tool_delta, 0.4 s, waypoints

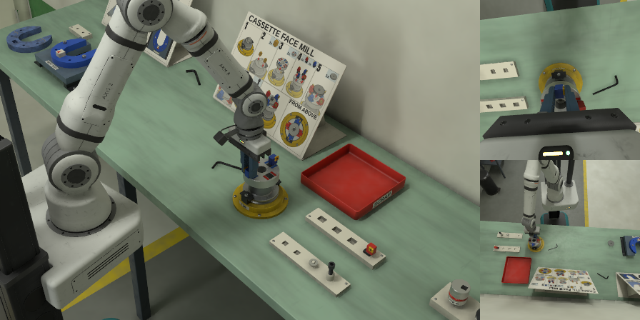R 32 1130 1332, 1 100 0, -65 1 76, 18. Camera 1255, 0 64 77, 100 -1 0

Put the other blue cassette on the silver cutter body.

R501501502500500500512
